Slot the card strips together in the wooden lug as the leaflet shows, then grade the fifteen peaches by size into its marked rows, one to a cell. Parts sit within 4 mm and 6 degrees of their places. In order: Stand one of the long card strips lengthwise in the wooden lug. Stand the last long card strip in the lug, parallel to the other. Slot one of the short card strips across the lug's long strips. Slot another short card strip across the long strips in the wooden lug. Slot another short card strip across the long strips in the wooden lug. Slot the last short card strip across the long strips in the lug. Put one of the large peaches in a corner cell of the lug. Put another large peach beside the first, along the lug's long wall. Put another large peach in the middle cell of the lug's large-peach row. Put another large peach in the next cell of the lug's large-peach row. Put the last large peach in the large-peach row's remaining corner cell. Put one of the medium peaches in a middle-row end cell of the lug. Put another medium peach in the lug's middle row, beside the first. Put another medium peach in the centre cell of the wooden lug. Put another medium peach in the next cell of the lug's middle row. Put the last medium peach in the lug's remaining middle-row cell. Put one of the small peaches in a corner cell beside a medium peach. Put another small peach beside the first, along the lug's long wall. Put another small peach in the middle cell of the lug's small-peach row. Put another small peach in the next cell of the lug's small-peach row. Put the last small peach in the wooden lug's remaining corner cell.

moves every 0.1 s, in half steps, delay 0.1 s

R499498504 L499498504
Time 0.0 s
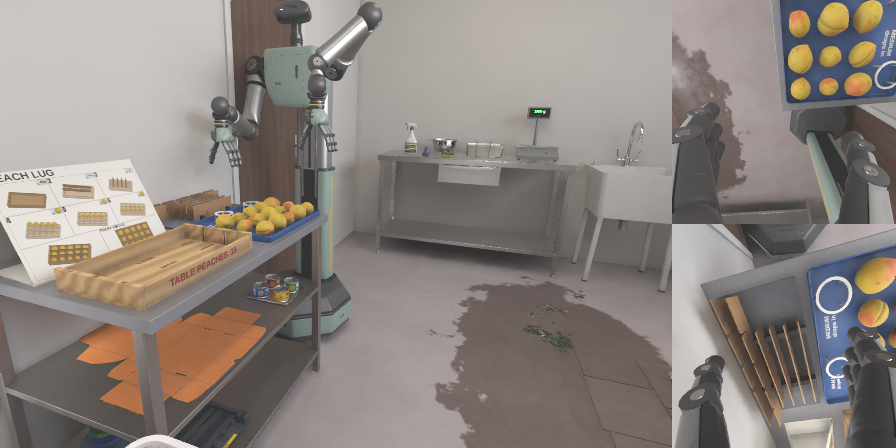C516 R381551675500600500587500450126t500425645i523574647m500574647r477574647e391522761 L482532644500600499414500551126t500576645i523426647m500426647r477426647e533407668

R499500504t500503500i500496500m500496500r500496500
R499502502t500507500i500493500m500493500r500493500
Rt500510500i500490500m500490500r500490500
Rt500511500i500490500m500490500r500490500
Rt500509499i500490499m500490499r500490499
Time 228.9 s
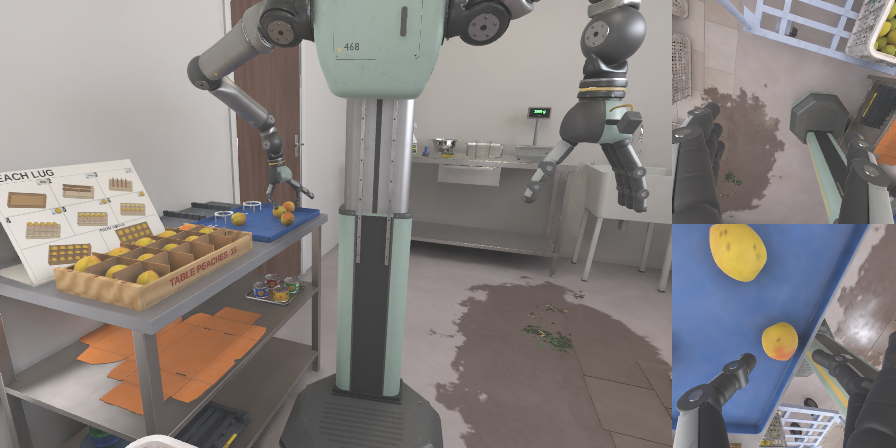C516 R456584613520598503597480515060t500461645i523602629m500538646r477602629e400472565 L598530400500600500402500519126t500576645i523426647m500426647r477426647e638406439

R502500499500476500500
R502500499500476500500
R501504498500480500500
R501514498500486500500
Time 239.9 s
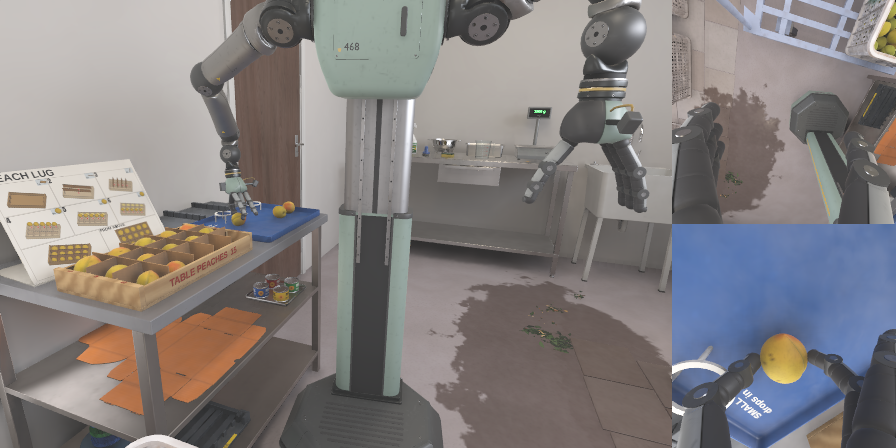C516 R411596610512598485562480424047t500467645i523598633m500532646r477602630e403476566 L598530400500600500402500519126t500576645i523426647m500426647r477426647e638406439

Rt500513497i500494505m500480495r500494505
R500498500i500493505r500494505
R500484500r500493505
R500464500t500513497m500482496
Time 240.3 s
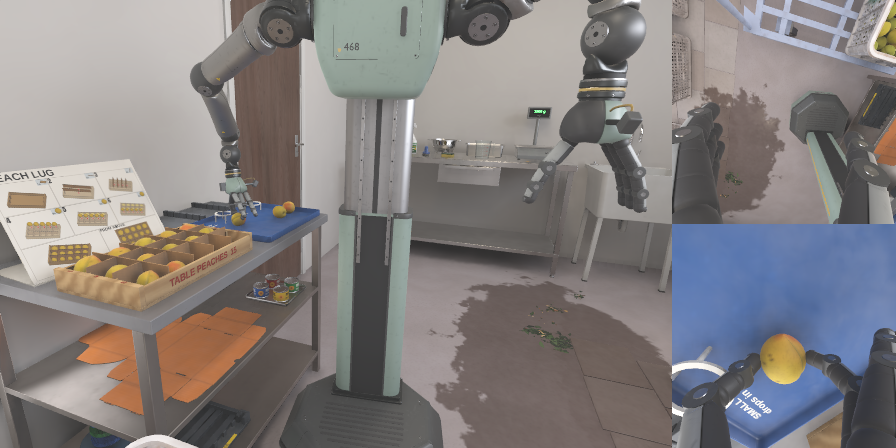C516 R411596609512598485562480424044t500467644i523591639m500529646r477594637e402475565 L598530400500600500402500519126t500576645i523426647m500426647r477426647e638406439

R502436499500498500500i500496503
R504418493500496500500i500495503r500496502
R507414475500492500500i500496502r500495503
R510426455498484499500i500499500r500495503
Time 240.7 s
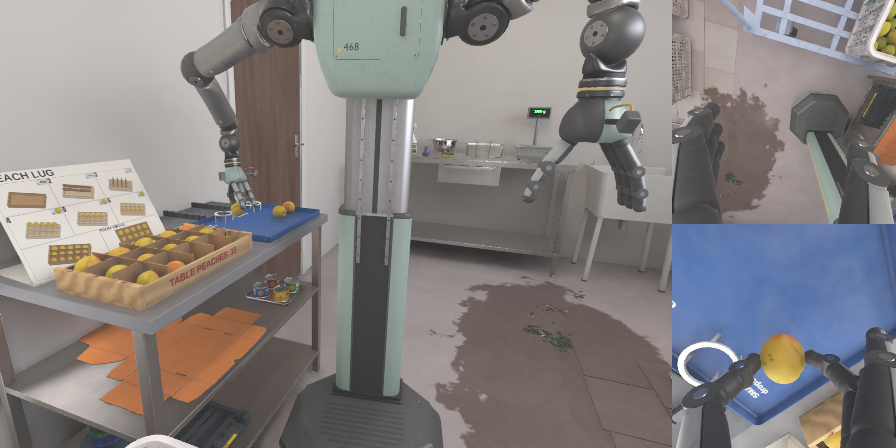C516 R411581608512598486564481425044t500467644i523586642m500529646r477587641e394464559 L598530400500600499402500519126t500576645i523426647m500426647r477426647e638406439

R513450429498476499500i500499500r500495503
R518476410501470498500i500497502
R519492395501466498500
R520498392501464498500i500496502r500499500
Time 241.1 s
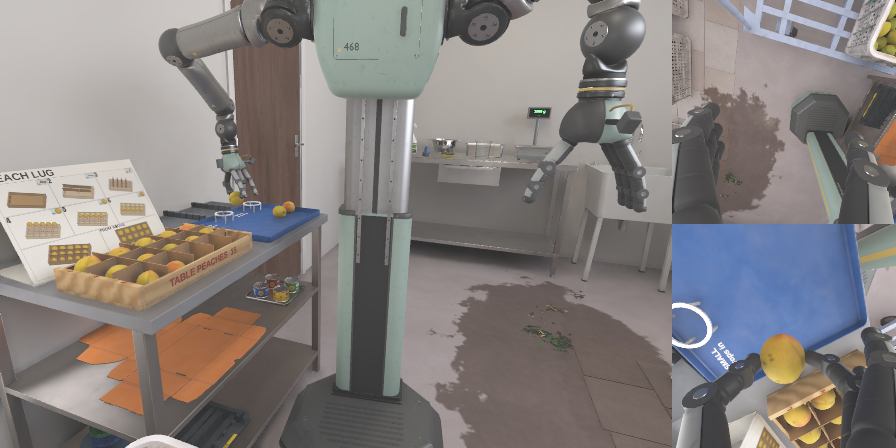C516 R414572591515598488577481439044t500467644i523584643m500529646r477582644e385451544 L598530400500600499402500519126t500576645i523426647m500426647r477426647e638406439

R522500394500464500500i500499500
R522500394498464499500
R519500397499464498500i500499500r500498501
R513500394501464498500
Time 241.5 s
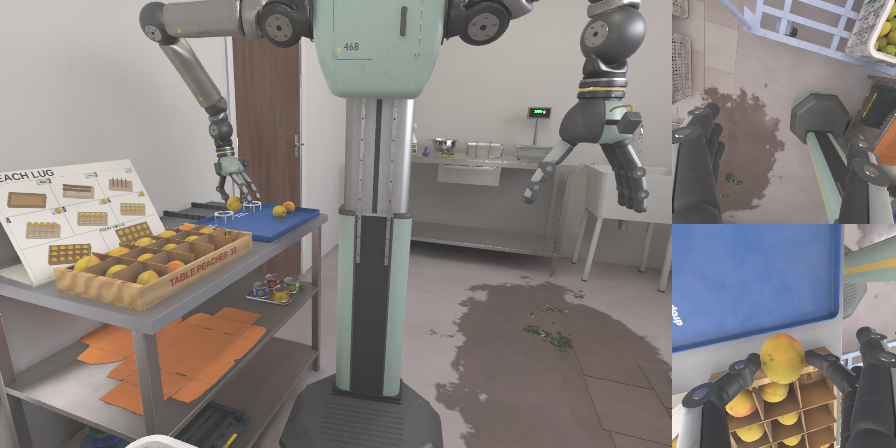C516 R418572570517598492589481460044t500467644i523581644m500529646r477581644e382442535 L598530400500600500402500519126t500576645i523426647m500426647r477426647e638406439

R508500392501466498500i500497501r500497501
R501500393500466500500
R493500395500466500500
R486500395501468498500
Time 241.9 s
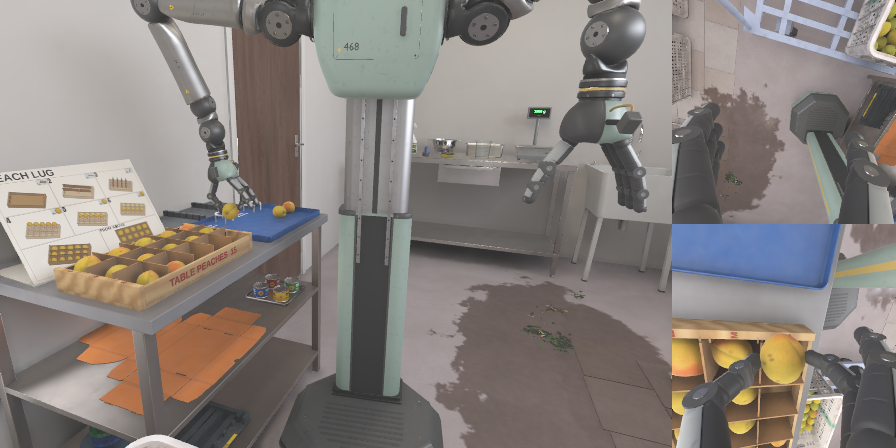C516 R419572543519598498597481489044t500467644i523578645m500529646r477578645e382430527 L598530400500600500402500519126t500576645i523426647m500426647r477426647e638406439

R481500398501468498500
R476498396500468500500
R471498397500470500500e501506504
R469500399500470500500
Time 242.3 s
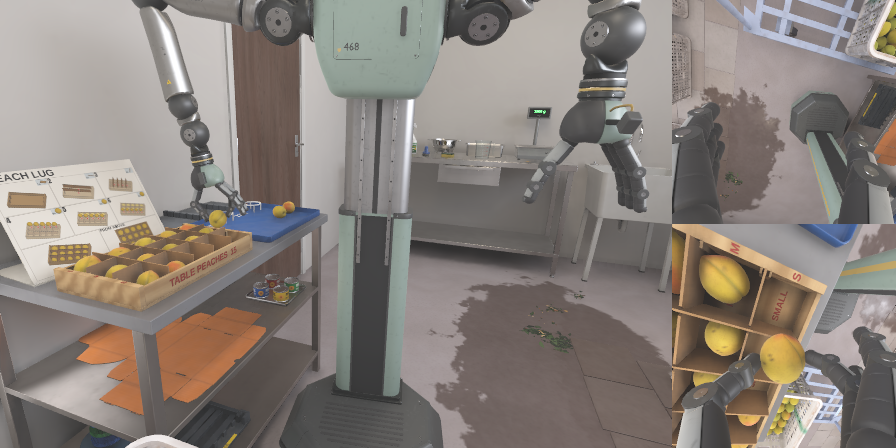C516 R414572520520598503597480513044t500467644i523578645m500529646r477578645e382428526 L598530400500600500402500519126t500576645i523426647m500426647r477426647e638406439

R470506403500472500500
R474514419502476501500
R480538441502482501500
R490560466500490500500
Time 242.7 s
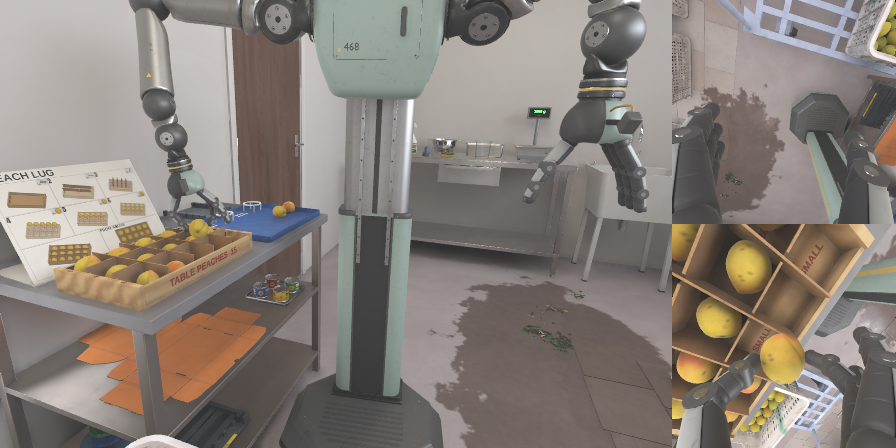C516 R408575499519598507592480532044t500467644i523578645m500529646r477578645e381440528 L598530400500600500402500519126t500576645i523426647m500426647r477426647e638406439

R499570487
R504566501499498502500
R509552506
R507534504
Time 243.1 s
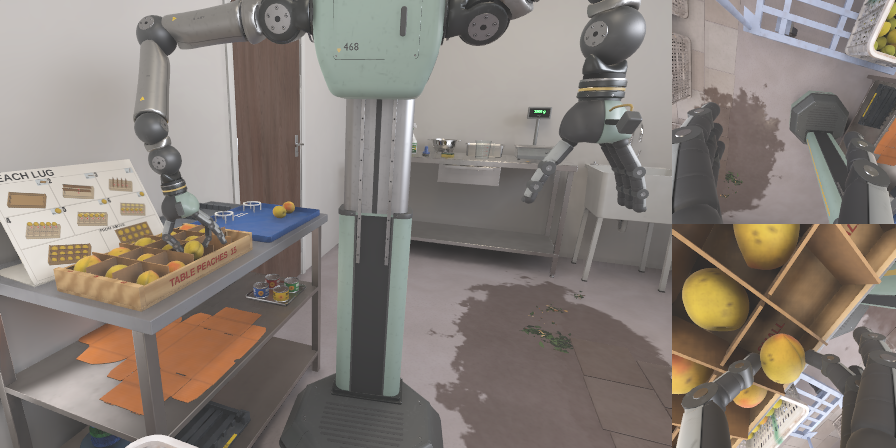C516 R407588497519598508591480535044t500467644i523578645m500529646r477578645e383455532 L598530400500600499402500519126t500576645i523426647m500426647r477426647e638406439

R505516503
hold
hold
hold
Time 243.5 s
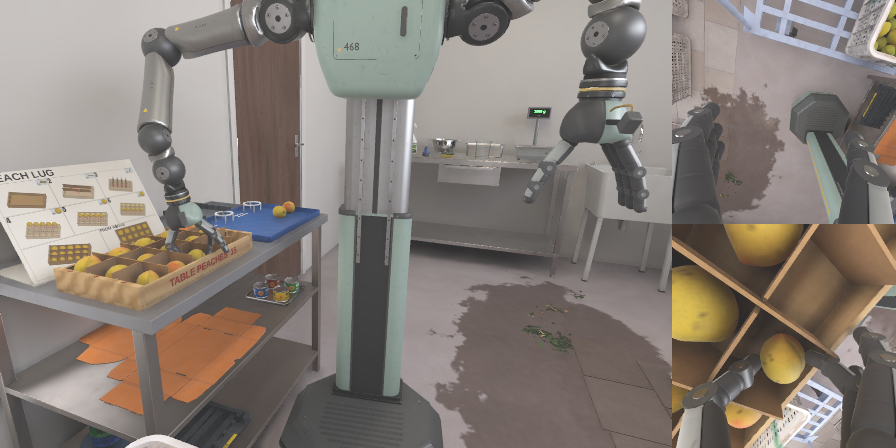C516 R408593497518598508591480535044t500467644i523578645m500529646r477578645e384460533 L598530400500600500402500519126t500576645i523426647m500426647r477426647e638406439

hold
hold
hold
Rt500507499m500491498
Rt500501500m500499500
